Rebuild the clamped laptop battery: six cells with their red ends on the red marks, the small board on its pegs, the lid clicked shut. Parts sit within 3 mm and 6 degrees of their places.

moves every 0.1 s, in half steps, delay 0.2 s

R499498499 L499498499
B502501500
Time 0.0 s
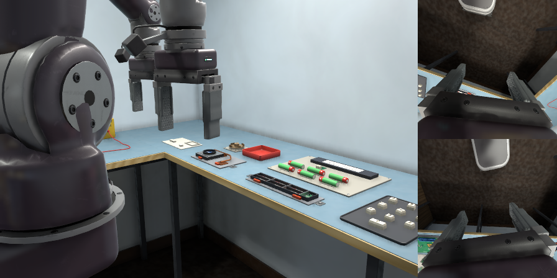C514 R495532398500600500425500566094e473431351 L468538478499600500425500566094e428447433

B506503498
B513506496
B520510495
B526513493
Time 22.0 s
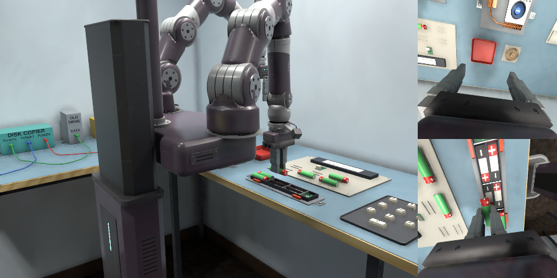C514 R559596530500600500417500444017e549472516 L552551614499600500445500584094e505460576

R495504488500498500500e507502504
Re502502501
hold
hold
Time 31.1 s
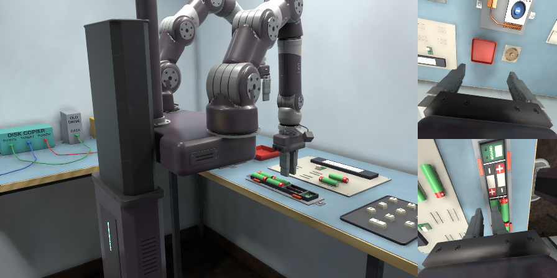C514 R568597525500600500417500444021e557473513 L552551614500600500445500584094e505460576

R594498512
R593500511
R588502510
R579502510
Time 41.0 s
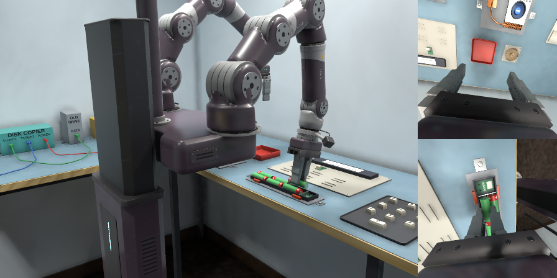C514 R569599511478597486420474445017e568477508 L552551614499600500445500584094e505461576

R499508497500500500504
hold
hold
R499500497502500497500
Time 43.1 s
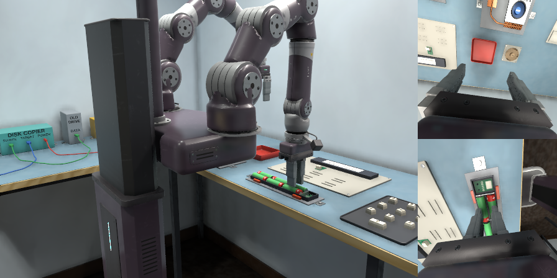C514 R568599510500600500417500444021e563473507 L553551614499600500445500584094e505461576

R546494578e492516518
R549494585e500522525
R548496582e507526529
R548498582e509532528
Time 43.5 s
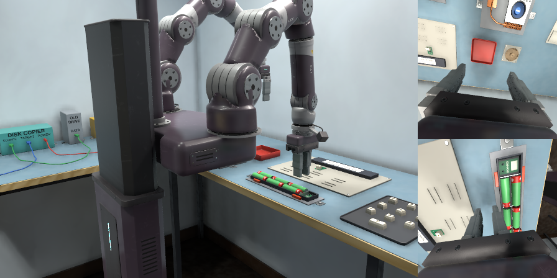C514 R577597525500600500417500444024e561474509 L552551614499600500445500584094e505461576

R548500582e511538529
R548500582e511540529
R547500579e513546530
R547502577e514550528
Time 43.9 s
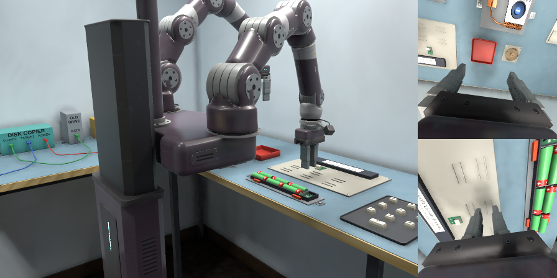C514 R587597543500600499417499444024e562480516 L552551614499600500445500584094e505461576

R540504568
R531504552
R521504532
R510502515
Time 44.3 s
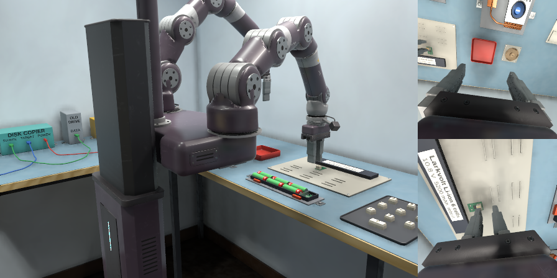C514 R597597559500600499417499444024e565490522 L552551614499600500445500584094e505460576

hold
hold
hold
R506512490
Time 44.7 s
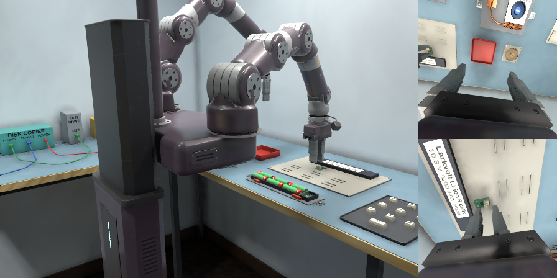C514 R599598562500600500417500444024e566494523 L552551614499600500445500584094e505460576

R510524483500502500500
R506524485
R501514494
R499506497
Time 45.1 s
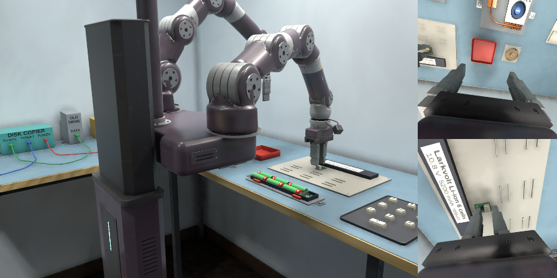C514 R600601560500600500417500444024e567496523 L552551614499600500445500584094e505460576

hold
hold
R498498499500500500485
hold
hold
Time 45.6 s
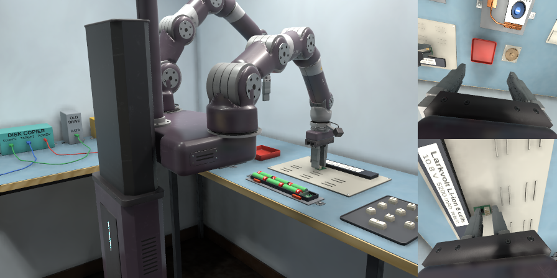C514 R600603560500600500417500444024e567498523 L552551614499600500445500584094e505460576

R499498497
R496490491
R494476483500500500497
R485466466
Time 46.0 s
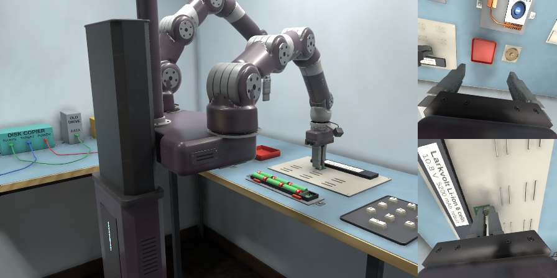C514 R600603560500600500417500444011e567498523 L552551614499600500445500584094e505460576

R473466441
R464474420
R460480409
R459486406500500500500
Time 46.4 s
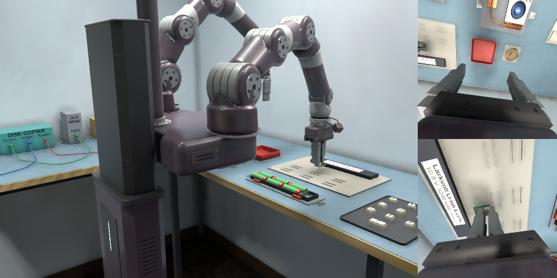C514 R597597553500600500417500444011e566488519 L552551614499600500445500584094e505460576

R458492403
R458496403
R458500403
R457502405
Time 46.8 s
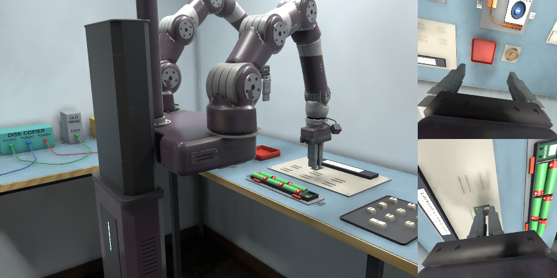C514 R588595534501600501417501444011e564477511 L552551614499600500445500584094e505461576

R457504405499498502500
R460504409
R460506411e518494469 Le500502500
R467508429e523500479 Le498502499
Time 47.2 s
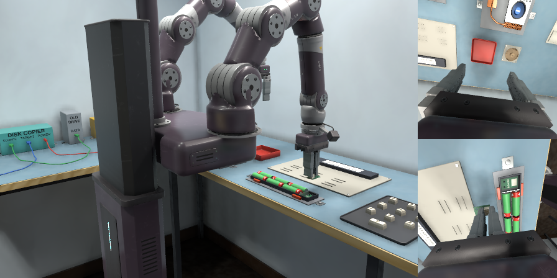C514 R579595514500600501417501444011e564471502 L552551614499600500445500584094e505461576

R476510450e522506485
R484508471e515508490
Re505504496
R499498497
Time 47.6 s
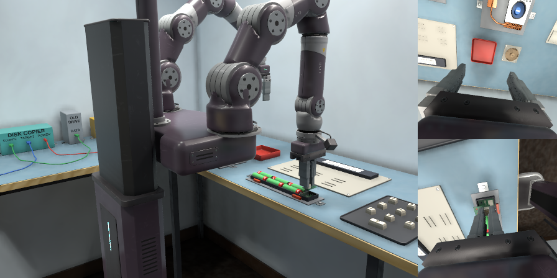C514 R572597499500600500417500444011e568471496 L552551614499600500445500584094e505461576

hold
hold
R498512499
R498522499
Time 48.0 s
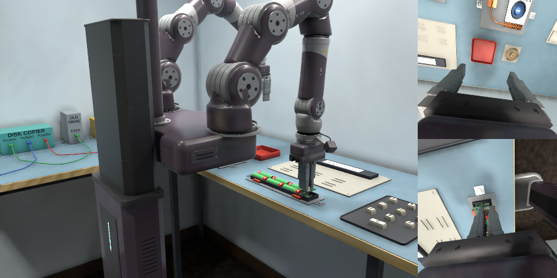C514 R572597497500600500417500444011e568471495 L552551614499600500445500584094e505461576

R498520499
R498514499
R497510501
R498510499
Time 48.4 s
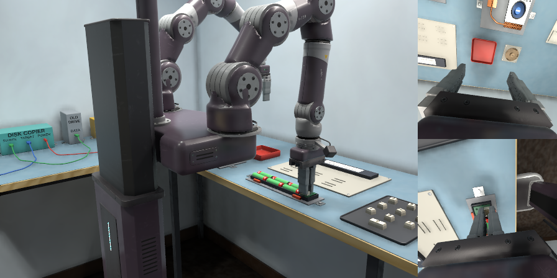C514 R572601497499600500417500444011e570475497 L552551614499600500445500584094e505461576

hold
hold
hold
hold
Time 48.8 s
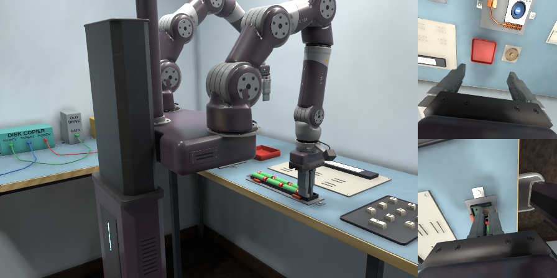C514 R572603497500600500417500444011e571477497 L552551614499600500445500584094e505461576

R498498499500500500505
hold
hold
hold
R498496499
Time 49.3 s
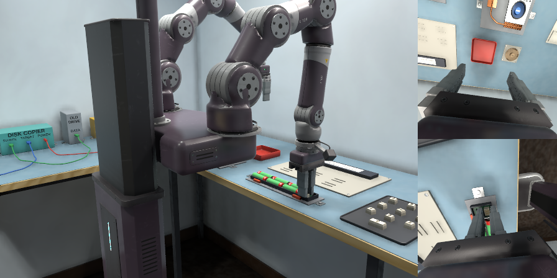C514 R572603497500600500417500444016e571477498 L552551614499600500445500584094e505461576

R498486499
R503476504
R519474524
R538478547498500499540
R552486566500500500540
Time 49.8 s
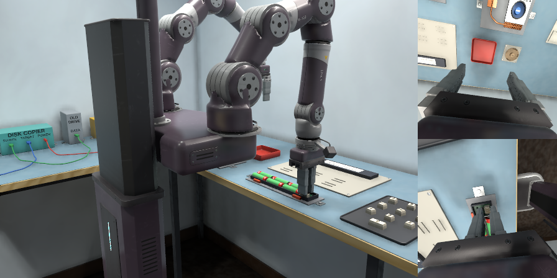C514 R572601497500600500417500444016e570474497 L552551614499600500445500584094e505461576

R561492580500500500526
R563496584
R566496583
R564496582
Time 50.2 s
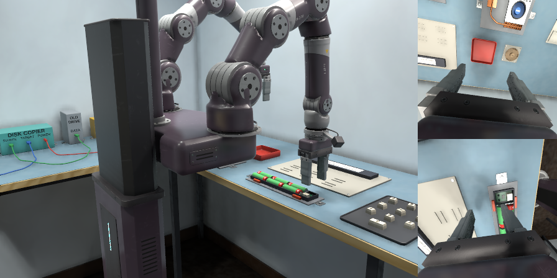C514 R581597508500600500417500444060e568473501 L552551614499600500445500584094e505461576

R564496582
R564498582
R564500582
R564502582
